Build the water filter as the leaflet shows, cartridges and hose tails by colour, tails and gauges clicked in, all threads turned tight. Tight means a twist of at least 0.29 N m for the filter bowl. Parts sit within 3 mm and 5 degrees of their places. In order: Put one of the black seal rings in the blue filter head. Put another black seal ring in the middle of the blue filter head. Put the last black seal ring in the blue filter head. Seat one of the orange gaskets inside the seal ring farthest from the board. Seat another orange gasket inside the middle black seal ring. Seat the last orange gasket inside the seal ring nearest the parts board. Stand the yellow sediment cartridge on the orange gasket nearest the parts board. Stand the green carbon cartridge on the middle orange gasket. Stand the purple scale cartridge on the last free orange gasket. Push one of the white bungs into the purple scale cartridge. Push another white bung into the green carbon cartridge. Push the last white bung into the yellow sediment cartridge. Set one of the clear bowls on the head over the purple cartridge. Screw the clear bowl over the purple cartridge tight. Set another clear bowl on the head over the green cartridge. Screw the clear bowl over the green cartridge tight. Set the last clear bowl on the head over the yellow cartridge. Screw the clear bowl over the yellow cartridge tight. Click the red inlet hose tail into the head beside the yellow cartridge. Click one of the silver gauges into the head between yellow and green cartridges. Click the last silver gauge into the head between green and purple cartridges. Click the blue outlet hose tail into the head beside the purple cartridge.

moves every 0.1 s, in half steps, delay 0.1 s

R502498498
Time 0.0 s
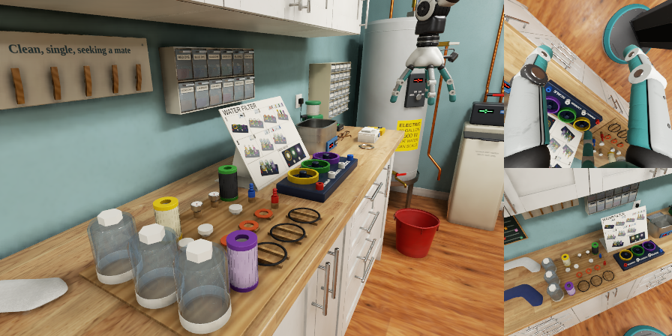C520 R631532497500600500431500428158t500410647i585472647m553573647r447573647l415472647e662409420

R496502494t500504500i496501500m498497500r502497500l504501500
R489508487t500507500i493502500m496494500r504494500l507502500
R471518474t500510500i491503500m494492500r506492500l509503500
R452528459500502500500t500510500i491503500m494492500r506492500l509503500
R439538449500504500500t500509500i490503500m494492500r506492500l510503500
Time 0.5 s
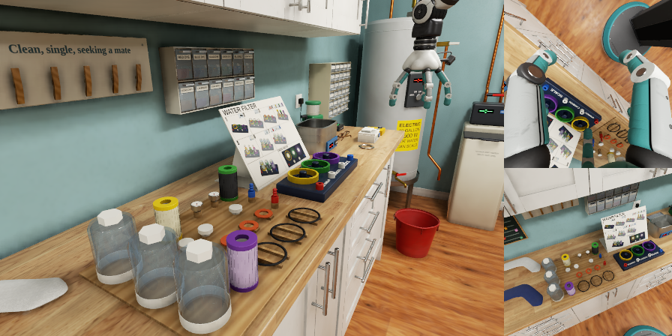C520 R626535493500600500430500428146t500419647i577475647m548565647r452565647l423475647e661410420

R431542442500506502500t500506500i490504500m494491500r506491500l510504500
R429544438500508502500t500505500i490504500m494491500r506491500l510504500
R429544438500512500500t500505500i490504500m494491500r506491500l510504500
R429544440500518500500t500506500i490503500m494491500r506491500l510503500
R429544440500524502500t500507500i489503500m493491500r507491500l511503500
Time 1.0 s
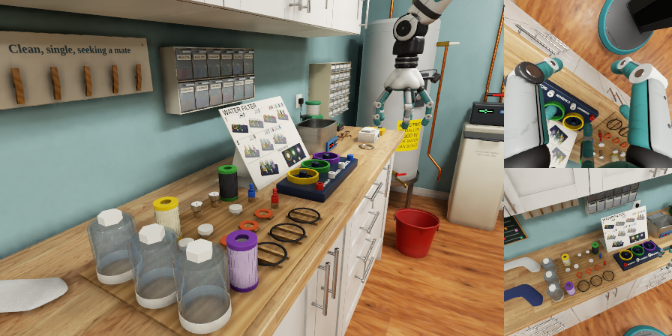C520 R607547477501600500424501435118t500430647i562480647m538552647r462552647l438480647e652412421

R429544440500530502500t500508500i489503500m493491500r507491500l511503500
R429544440500534502500t500509500i489503500m493491500r507491500l511503500
R429544440500538502500t500509500i489504500m493491500r507491500l511504500
R429544440500542502500t500509500i489504500m493491500r507491500l511504500
R429544440500540502500t500509500i489504500m493490500r507490500l511504500
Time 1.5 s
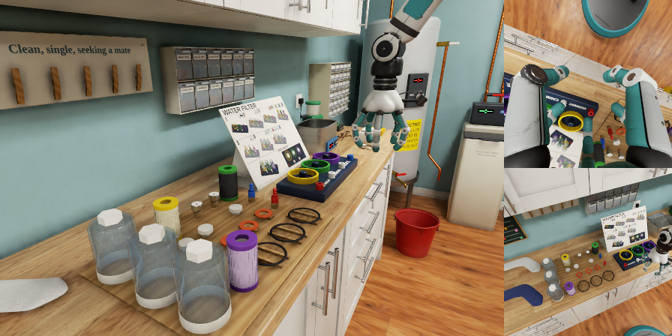C520 R586560461501600500408501461087t500443647i546485647m528539647r471539647l454485647e638417421

R429544440500536502500t500510500i489504500m493490500r507490500l511504500
R429544442498530502500t500510500i489504500m493490500r507490500l511504500
R429544442498524502500t500511499i494502499m496495499r504495499l506502499
R429544440500516502500t500511499i494502499m496495499r504495499l506502499
R431544440500510502500t500511500i495501500l505501500
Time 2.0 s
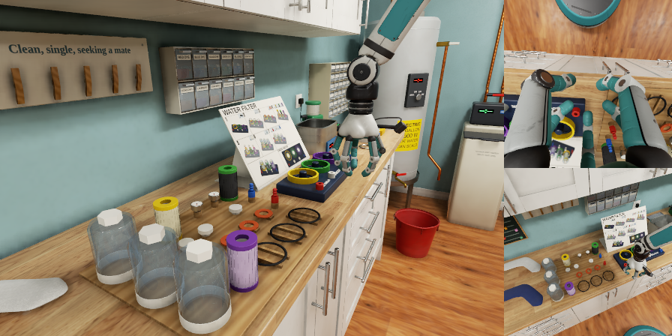C520 R565573444501600500401501490056t500458647i532490647m519527647r481527647l468490647e621426419

R431542442500508502500t500511500
R431542444t500508497i486504495m492488495r508488495l514504495
R441536449t500501500i499500500m500499501r500499501l501500500
R452530457t500501501m501501501r499501501
R466520470t500508498i492503496m495493496r505493496l508503496
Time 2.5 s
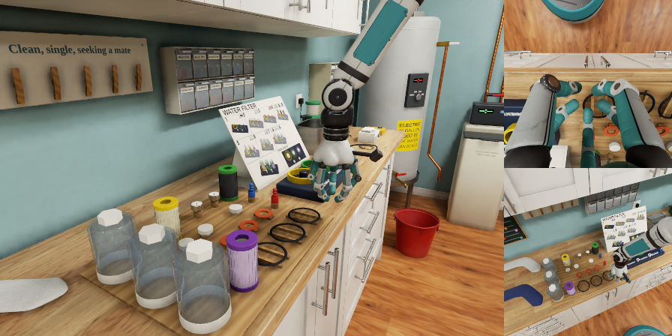C520 R547584429501600501400501494038t500470646i523492645m515520645r485520645l477492645e606439413

R479512481t500501501i503499501m502503501r499503501l497499501
R490506491m502503501r498503501
R498500498t500496502
R502498500
hold
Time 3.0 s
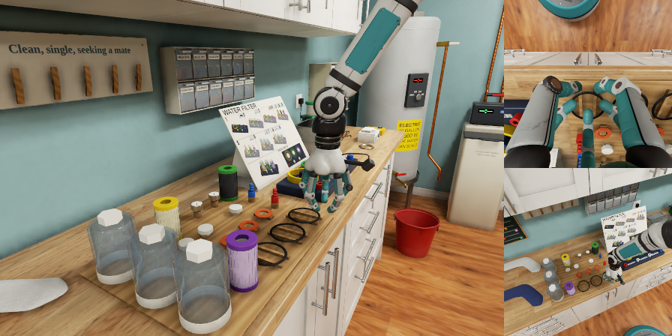C520 R542587425500600500400500494041t500471647i527491647m517523646r483523646l473491647e602443410

hold
hold
hold
R506496500
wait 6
R506510500
R506524498
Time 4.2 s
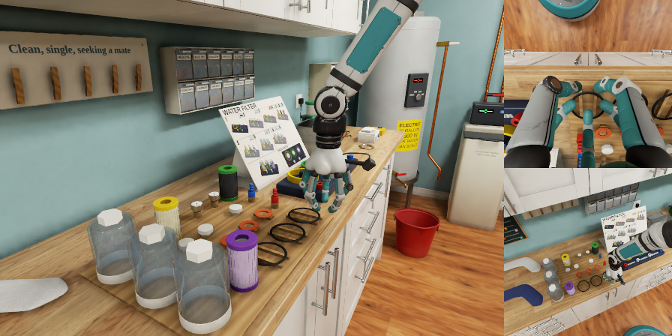C520 R542587425500600500400500494042t500471647i528491647m517523646r483523646l472491647e602443411

R506538498500502500500
R504542500
R502534500
R502520500
R504508500
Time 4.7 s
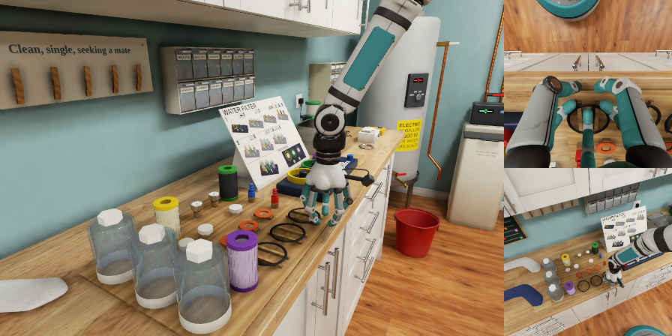C520 R543597425500600500400500495042t500471647i528491647m517523646r483523646l472491647e598449411

hold
hold
Rr505493501
hold
Rr505493501
Rr506492499
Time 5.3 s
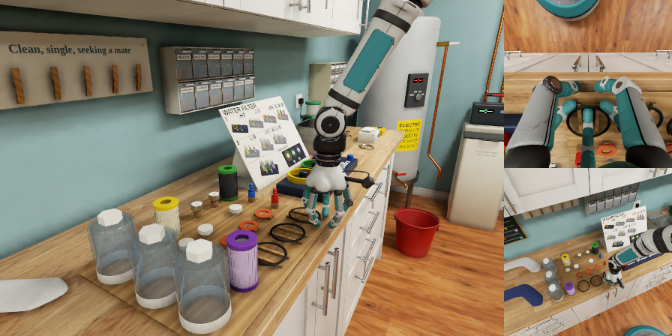C520 R543598425500600500400500495039t500471647i528491647m517523646r486520647l472491647e598450412

hold
Rr504494499
Rr506492497
Rr507490496
Rr508488494
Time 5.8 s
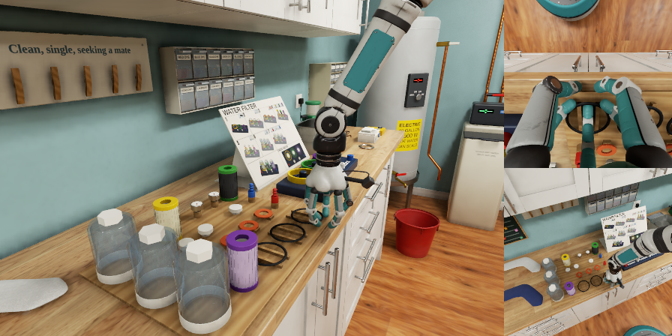C520 R543598425500600500400500495034t500471647i528491647m518523646r490514648l473490647e598450412

Rr509488493
Rm499503501r508490492l498502500
Rr505493494
R502496500
R502484500
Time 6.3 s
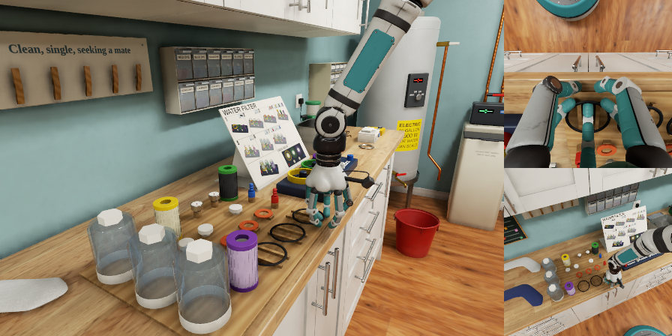C520 R543598425500600500400500495032t500471647i528491647m520521646r493511647l474488646e598450412

R502468500
R506444506
R509426515
R514424535
R523434557
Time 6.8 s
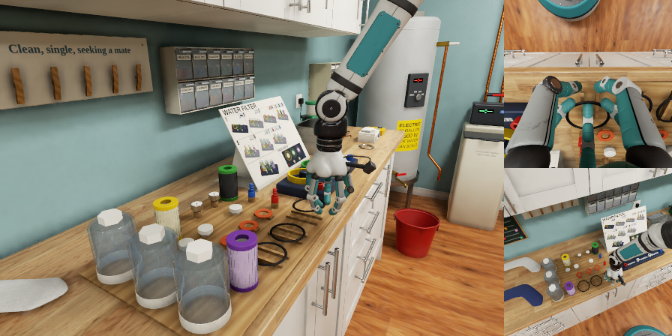C520 R543587427500600500400500495032t500471647i528491647m520522646r492511647l474488646e603442411

R530446578498500498500
R533458592496500496500
R535468598496500494500
R535474600498500494500
R535480600498500494500
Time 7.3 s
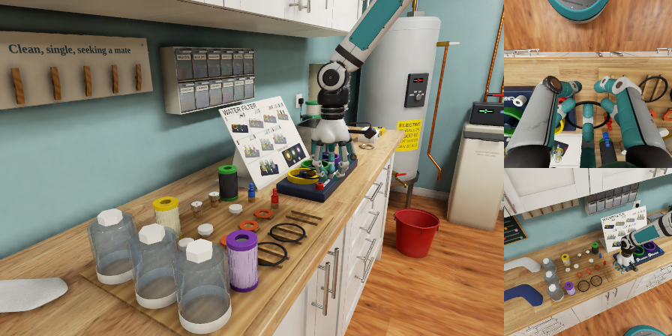C520 R551574448502600498400502495032t500471647i528491647m520522646r492511647l474488646e612435421

R537486600496500494500
R537490600496500494500
R537492602496500494500
R535494602496500494500
R537498600498500494500
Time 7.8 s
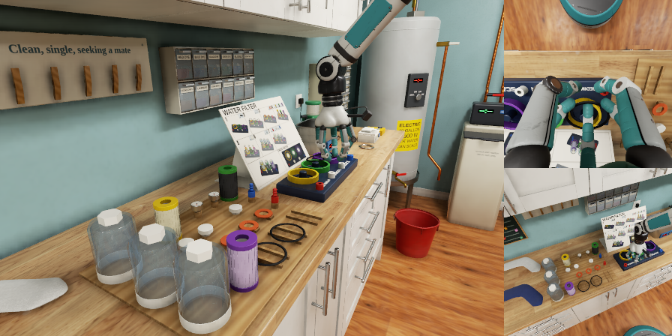C520 R560570476508599494400508495032t500471647i528491647m520522646r492511647l474488646e616439435

R537502600498500496500
R537504602498500496500
R537508602
R537514600
R537516596
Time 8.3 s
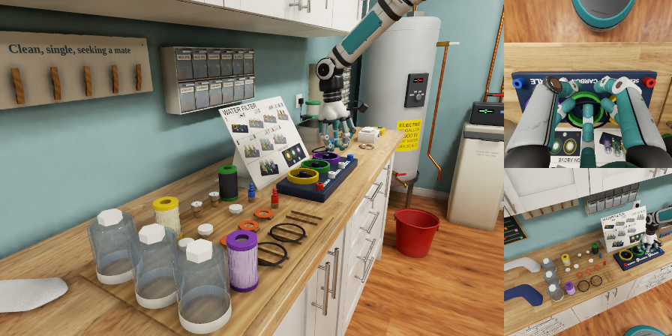C520 R570571504512599491401512494032t500471647i528491647m520522646r492511647l474488646e620450449

R535518592
R530518580
R525516563
R516510543
R511504525
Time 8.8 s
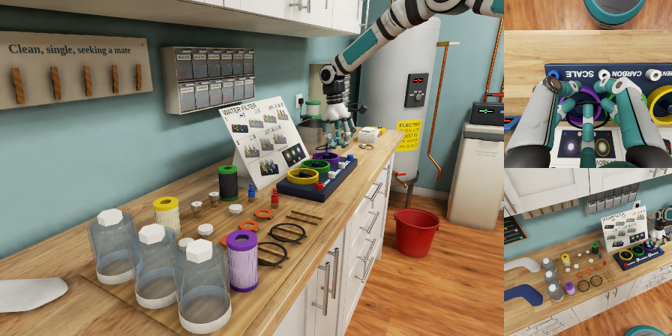C520 R578576528512599491401512494032t500471647i528491647m520522646r492511647l474488646e623465461

R506500508
hold
hold
hold
hold
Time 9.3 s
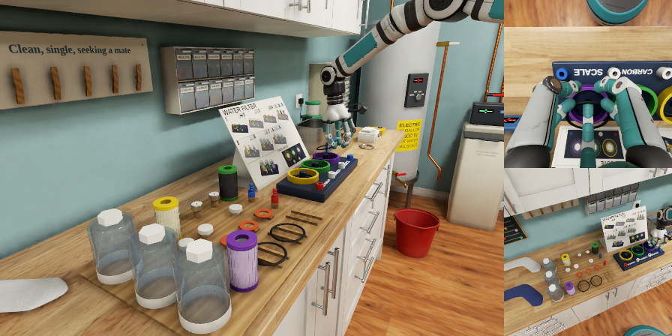C520 R579577531512599492401512494032t500471647i528491647m520522646r492511647l474488646e624468462

hold
R500498498
hold
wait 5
R502504498498500498500
R502510496496500494500
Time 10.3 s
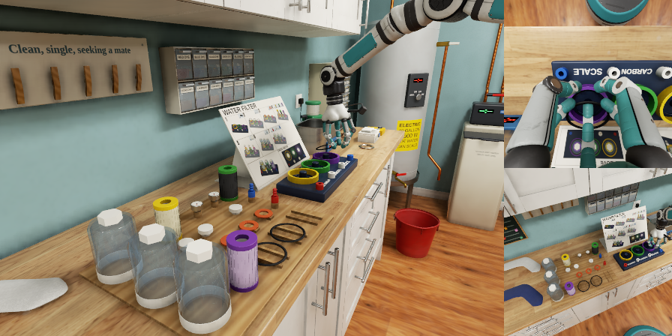C520 R579577531512599492401512494032t500471647i528491647m520522646r492511647l474488646e624468462

R502514496496500494500
R502516498498498494500
R502522500
R500524500500500500500
R500520500
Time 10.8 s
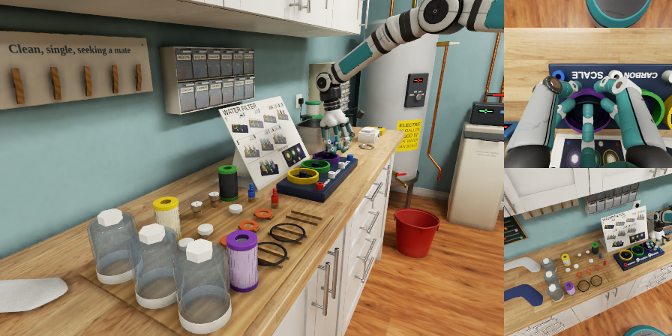C520 R579583530517598489402517493032t500471647i528491647m520522646r492511647l474488646e622475463

R500512502
R500506500
hold
hold
hold
Rm507509500r495507500l489497500
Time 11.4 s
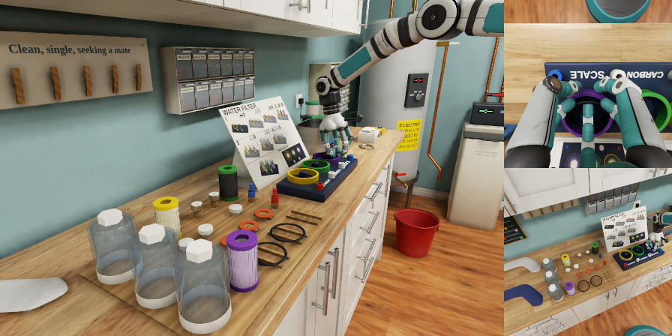C520 R578586531517598489402516494032t500471647i528491647m520522646r492511647l474488646e622478463

Rm506508498l491497498
Rm505507498r495507500l492497498
Rm504507500r495506500l492498500
Rm501504501r498502500l495501501
Rm499503501r500500501l497502502
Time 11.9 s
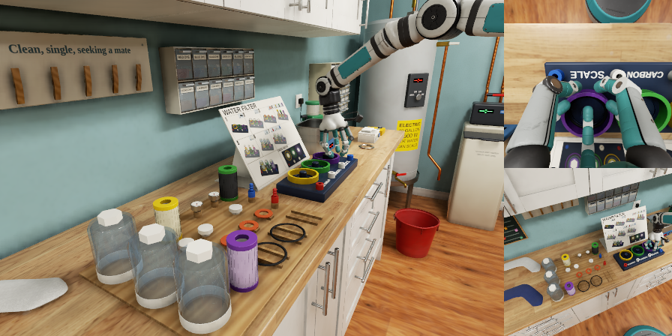C520 R578586531517598490402516494045t500471647i528491647m526530645r487518646l464485645e622478463

Rm498501501
Rr501499500
hold
hold
R502484500
R502468498l500501500
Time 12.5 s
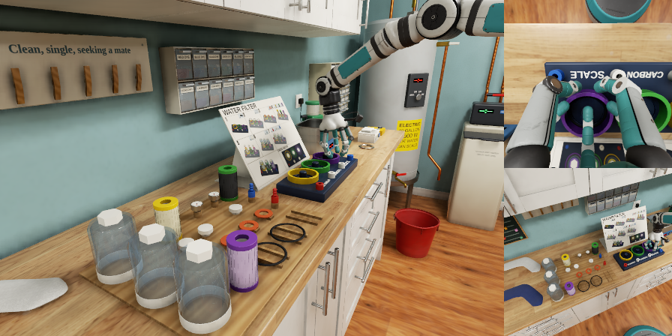C520 R578585531517598489402516494046t500470647i528491647m525533647r487518646l461487647e622478463

R500450492
R495438480
R486442459
R477458437
R470476416500500502500
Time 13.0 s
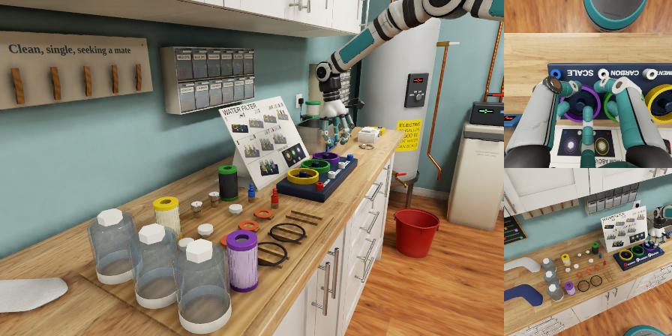C520 R576572525517598490402516494046t500470647i528491647m525533647r487518646l461487647e622466460

R465488404502500504500
R463496398502500504500
R463500398502500506500
R465504400504500506500
R467506402504500506500
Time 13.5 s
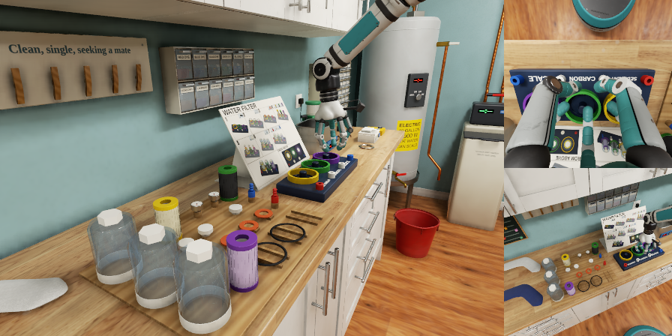C520 R565571498513599492401512494046t500470647i528491647m525533647r487518646l461487647e618450447

R465510402504500508500
R465510402504500508500
R465512400504500508500
R465512400504500508500
R467514402504500508500
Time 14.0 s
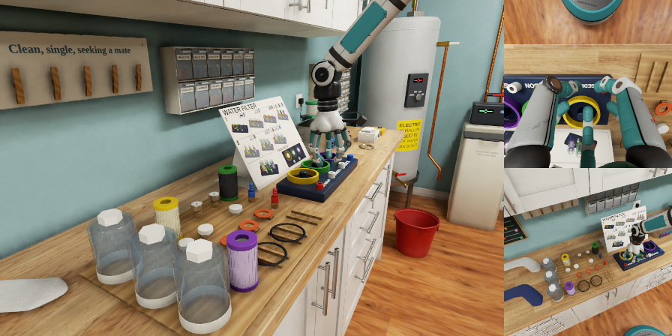C520 R555574471506600497400506494046t500470647i528491647m525533647r487518646l461487647e614442434

R467514402502500506500
R465516402502500506500
R465516404
R467516402500500504500
R465518402
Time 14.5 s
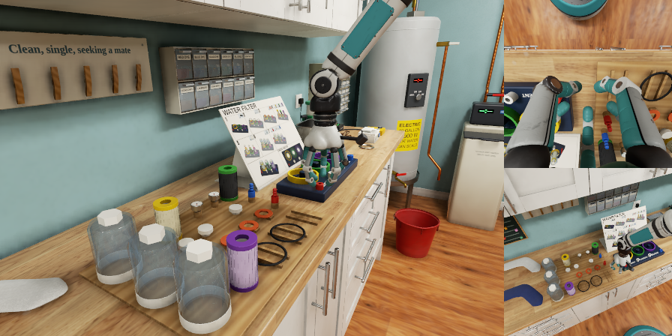C520 R544579444501600499400501494046t500470647i528491647m525533647r487518646l461487647e608440420

R465518402500500502500
R467518404
R467518406
R469518408
R474516420500500502500
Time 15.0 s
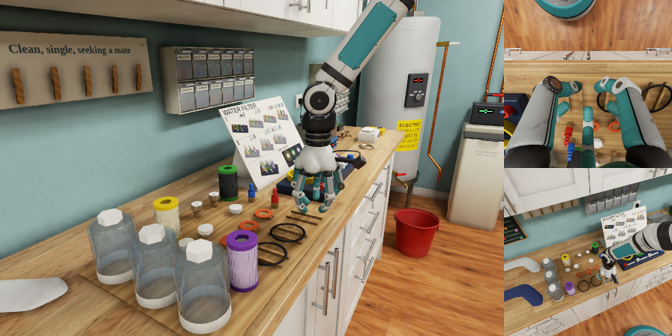C520 R534585417501600500400501494046t500470647i528491647m525533647r487518646l461487647e601444407

R479512437
R486506459
R493502476
R499500490
hold
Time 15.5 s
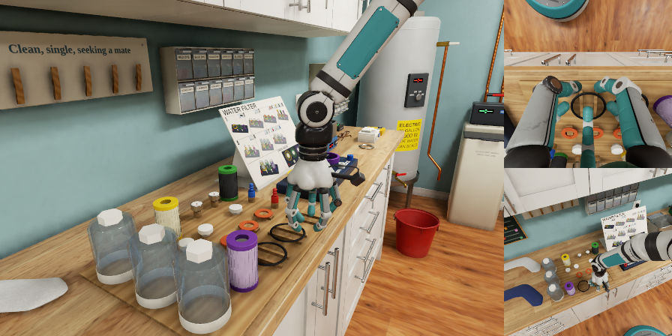C520 R529587404500600500400500494046t500470647i528491647m525533647r487518646l461487647e597448399

hold
hold
hold
R504498500
hold
R504496502
hold
R504498500
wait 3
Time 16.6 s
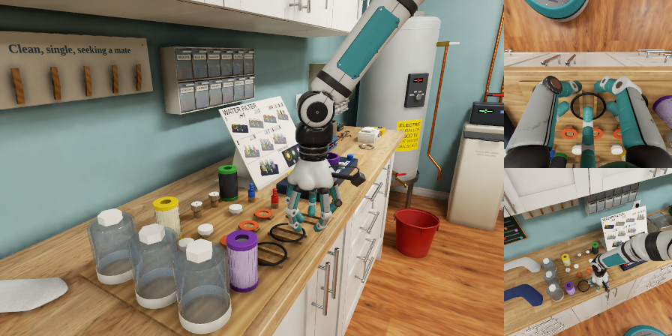C520 R529587404500600500400500494046t500470647i528491647m525533647r487518646l461487647e597448399

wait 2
R502510500m498497500r496506500l503501500
R504524498m496495500l507502500
R504536498m494492500l509503500
R502540500t500502499i498501499m499499499r500500499l501500499
R502534500t500506498i493502497m497496498r504494498l504501498
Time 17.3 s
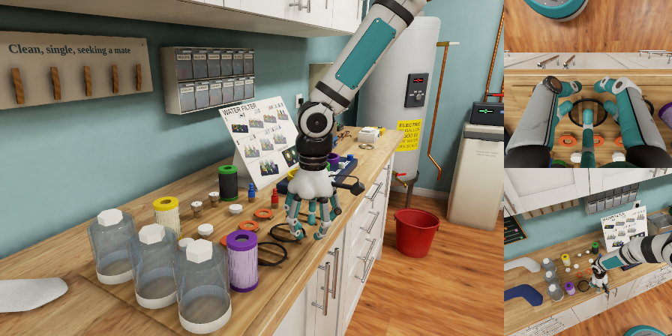C520 R529594404500600500400500494046t500471647i528491647m520528647r483523646l467490647e595451399

R504520500t500499500i501500500m497497500r499501500l504501500
R504506500t500498501i502499501
R504500500t500497501m498498501l503501501
hold
Ri501500500
Rr505493501
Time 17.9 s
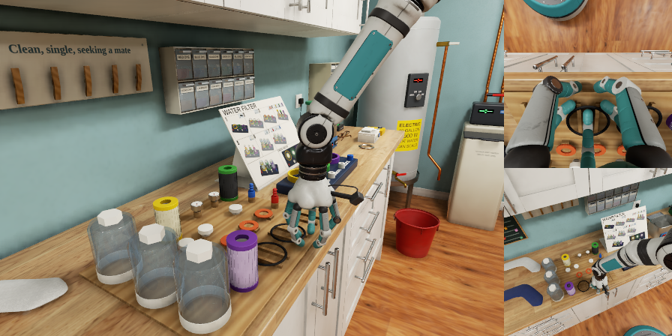C520 R529598404500600500400500494043t500471647i527491647m517524646r483524646l471491646e593455399

hold
Rr505493501
Rr506492499
Rr505493499
hold
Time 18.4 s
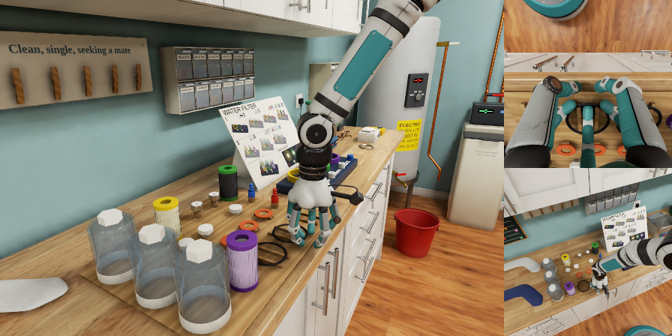C520 R529598404500600500400500494036t500471647i528491647m517524646r489516648l472491646e593455399

Rr506492498
Rr507490496
Rr508489494
Rr509488492
Rr508490492l498502501
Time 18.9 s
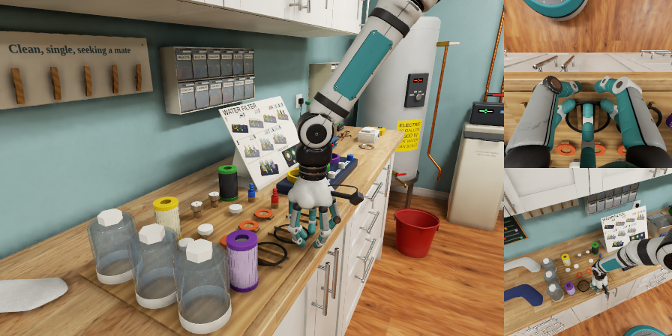C520 R529598404500600500400500494032t500471647i528491647m519522646r492511648l473488646e593455399

Rm498503501r506492493
hold
R502496500
R502484500
R502470500
R506446504
